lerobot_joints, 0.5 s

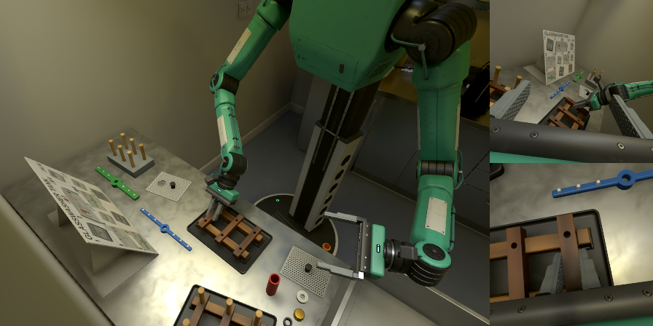R joints 29 17 -76 80 2 -54 -117, 544 -11 52, 54 14 -83, 25 -97 0, 21. L joints -15 23 24 101 109 -73 114, 467 362 317, 57 -82 -10, -77 -57 29, 110. Torso joints 903. Base. Camera 844 482 848, -49 -55 -68, -79 61 7
{"right_j1.pos": 28.8, "right_j2.pos": 17.1, "right_j3.pos": -75.6, "right_j4.pos": 79.6, "right_j5.pos": 2.0, "right_j6.pos": -54.0, "right_j7.pos": -117.0, "right_grip.pos": 19, "left_j1.pos": -14.6, "left_j2.pos": 22.8, "left_j3.pos": 24.0, "left_j4.pos": 100.8, "left_j5.pos": 108.7, "left_j6.pos": -73.3, "left_j7.pos": 114.2, "left_grip.pos": 100, "t1.pos": 902.8, "forward.pos": 0.0, "left.pos": 0.0, "turn_left.pos": 0.0}

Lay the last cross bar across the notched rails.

{"right_j1.pos": 28.4, "right_j2.pos": 16.2, "right_j3.pos": -75.9, "right_j4.pos": 77.0, "right_j5.pos": 1.3, "right_j6.pos": -52.1, "right_j7.pos": -116.5, "right_grip.pos": 0, "left_j1.pos": -14.5, "left_j2.pos": 22.8, "left_j3.pos": 23.9, "left_j4.pos": 100.7, "left_j5.pos": 108.7, "left_j6.pos": -73.3, "left_j7.pos": 114.3, "left_grip.pos": 100, "t1.pos": 902.7, "forward.pos": 0.0, "left.pos": 0.0, "turn_left.pos": 0.0}
